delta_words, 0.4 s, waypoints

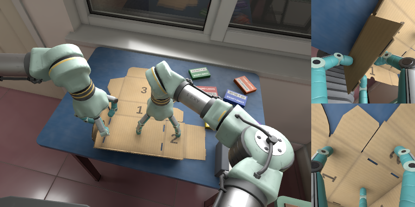R 27 605 348, 0 100 1, -6 1 -100, 142, tips 0 -78 146, 70 41 146, -69 40 146. L -148 519 297, 14 99 -2, 60 -7 79, 46, tips 0 31 133, 27 -16 133, -27 -16 133. Base. Camera 620, 2 81 58, 100 -2 0

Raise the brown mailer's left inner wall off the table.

R right 2 down 18 near 3 tipaway 0 close 2t500501501i498498501m501499501 L left 5 up 23 away 3 tipleft 1 close 2t500501501i498501499m501500500 B500500500
